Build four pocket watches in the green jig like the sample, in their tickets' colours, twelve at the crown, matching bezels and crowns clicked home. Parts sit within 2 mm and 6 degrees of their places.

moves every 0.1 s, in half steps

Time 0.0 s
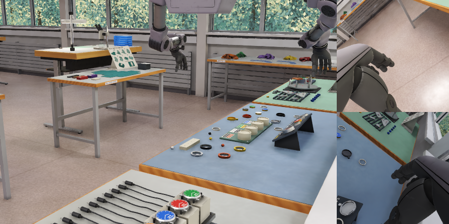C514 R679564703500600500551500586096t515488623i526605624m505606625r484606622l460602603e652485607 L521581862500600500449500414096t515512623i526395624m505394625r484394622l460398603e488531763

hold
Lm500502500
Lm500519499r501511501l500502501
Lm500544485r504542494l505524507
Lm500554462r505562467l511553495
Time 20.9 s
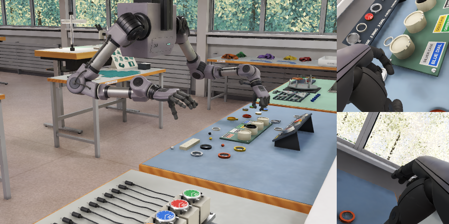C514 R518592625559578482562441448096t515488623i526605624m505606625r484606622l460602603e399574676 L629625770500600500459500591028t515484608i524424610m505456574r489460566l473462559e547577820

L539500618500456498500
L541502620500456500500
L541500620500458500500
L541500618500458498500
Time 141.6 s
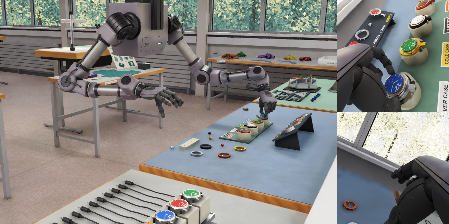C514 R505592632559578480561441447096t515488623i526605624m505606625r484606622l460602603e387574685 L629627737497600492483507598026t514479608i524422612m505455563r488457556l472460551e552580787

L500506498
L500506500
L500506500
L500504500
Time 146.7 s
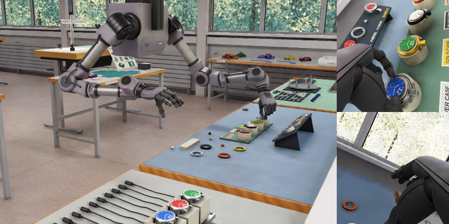C514 R505592631559578480561441447096t515488623i526605624m505606625r484606622l460602603e387574685 L628628736500600500483500599019t515477608i523430610m505457571r489460563l473462557e550581783

Lm500500497r500500497l500500498
Lm500500497r500500497l500500498
Lt501496499m500500497r500499497l500500498
Lm500500497r500499497l500499498
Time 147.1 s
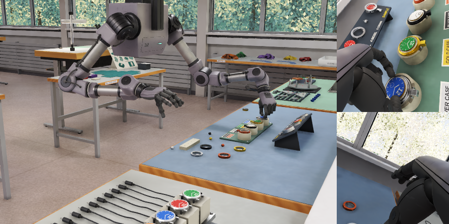C514 R505592631559578480561441447096t515488623i526605624m505606625r484606622l460602603e387574685 L628628736500600500483500599019t515477608i523430610m505456567r489459559l473462554e550581783

Lm500500497l500499498
Lr500499498l500499498
Lm500499498
Lr500499499l500499499
Lm500499499r500499499
Ll500499499
hold
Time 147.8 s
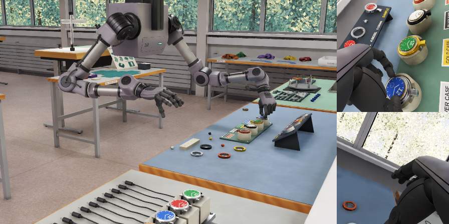C514 R505592631559578480561441447096t515488623i526605624m505606625r484606622l460602603e387574685 L628628736500600500483500599020t515477608i523430610m505455563r488457556l472460551e550581783

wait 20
Li499507497
hold
hold
hold
hold
hold
hold
hold
hold
hold
hold
hold
hold
L500500502500488500500
L500500504500478500500
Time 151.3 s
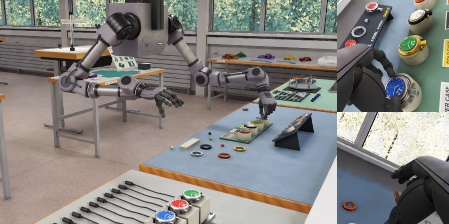C514 R505592631559578480561441447096t515488623i526605624m505606625r484606622l460602603e387574685 L629628736500600500480500598020t515477608i523430610m505455563r488457555l472460551e549581783

L500500504500474500500
L500500500500472500500t501496499
L500500500500472500500
L500500500500474500500t501495499
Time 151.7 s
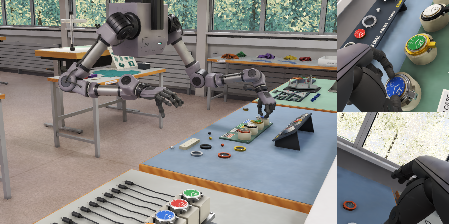C514 R505592631559578480561441447096t515488623i526605624m505606625r484606622l460602603e387574685 L629628736500600500460500592018t515477609i523432609m505455563r488457555l472460551e545584784

L500502502500474500500i500505498
L498500500500474500500
L498500500500484500500
hold
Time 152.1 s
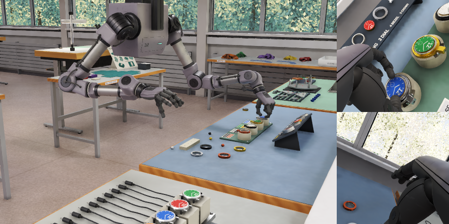C514 R505592631559578480561441447096t515488623i526605624m505606625r484606622l460602603e387574685 L628628736500600500445500584018t515476609i523432609m505455563r488457555l472460551e541586784

hold
L500500500500494500500
L500500500500490500500
L500500500500492500500
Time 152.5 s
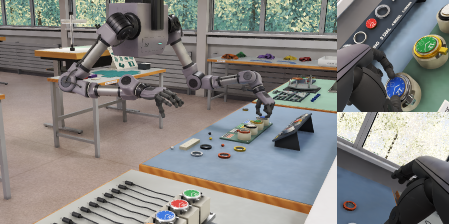C514 R505592632559578480561441447096t515488623i526605624m505606625r484606622l460602603e387574685 L628628736500600500442500581018t515476609i523432609m505455563r488457555l472460551e540587783

hold
L500502500
hold
hold
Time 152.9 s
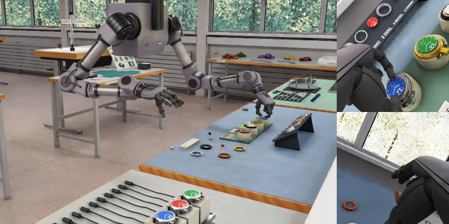C514 R505592632559578480561441447096t515488623i526605624m505606625r484606622l460602603e387574685 L628628736500600500441500581018t515476609i523432609m505455563r488457555l472460551e540587783

Lt501497499i500503499
Lt500500501i500501500
L500500500t500501500i500499500
hold
Lt500502500i500498500
Lt500505500i500495500m500501505r500502505l500501504
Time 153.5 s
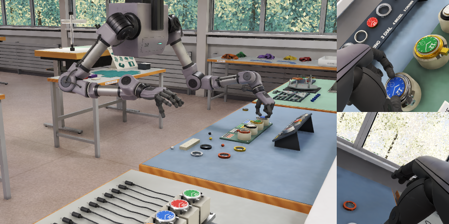C514 R505592632559578480561441447096t515488623i526605624m505606625r484606622l460602603e387574685 L628628736500600500441500581019t515477609i523431609m505455563r488457555l472460551e540587783

Li500495500m500501506r500501505l501502505
Li500496500m500500506r500501505l501502506
Lm500500506r500501505l500501504
Lm500500505r500501505l500500503
